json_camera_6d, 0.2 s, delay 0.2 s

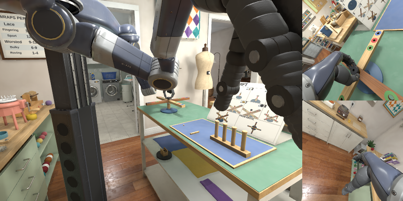R 93 14 115, 6 97 22, 15 21 -97, 96, tips 15 -12 123, 21 106 124, 4 106 125, -13 107 122, -28 104 102. L 151 -29 1238, 4 98 22, -99 1 12, 23, tips 20 -27 124, 24 -66 126, 6 -64 125, -10 -41 57, -21 -41 52. Base. Camera 375, -4 -97 -22
{"right": {"position": [0.093, 0.014, 0.115], "rotation": [0.987, -0.090, 0.130, 0.147, 0.214, -0.966], "gripper": 0.096, "thumb": [0.015, -0.012, 0.123], "index": [0.021, 0.106, 0.124], "middle": [0.004, 0.106, 0.125], "ring": [-0.013, 0.107, 0.122], "little": [-0.028, 0.104, 0.102]}, "left": {"position": [0.151, -0.029, 1.238], "rotation": [-0.118, 0.222, -0.968, -0.992, 0.013, 0.124], "gripper": 0.023, "thumb": [0.020, -0.027, 0.124], "index": [0.024, -0.066, 0.126], "middle": [0.006, -0.064, 0.125], "ring": [-0.010, -0.041, 0.057], "little": [-0.021, -0.041, 0.052]}, "base": [0.000, 0.000, 0.000]}

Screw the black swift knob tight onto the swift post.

{"right": {"position": [0.093, 0.014, 0.114], "rotation": [0.987, -0.089, 0.130, 0.147, 0.214, -0.966], "gripper": 0.096, "thumb": [0.015, -0.012, 0.123], "index": [0.021, 0.106, 0.124], "middle": [0.004, 0.106, 0.125], "ring": [-0.013, 0.107, 0.122], "little": [-0.028, 0.104, 0.102]}, "left": {"position": [0.151, -0.028, 1.236], "rotation": [-0.290, 0.220, -0.931, -0.956, -0.028, 0.292], "gripper": 0.008, "thumb": [0.011, -0.045, 0.118], "index": [0.022, -0.055, 0.122], "middle": [0.006, -0.059, 0.123], "ring": [-0.011, -0.042, 0.057], "little": [-0.021, -0.042, 0.051]}, "base": [0.000, 0.000, 0.000]}
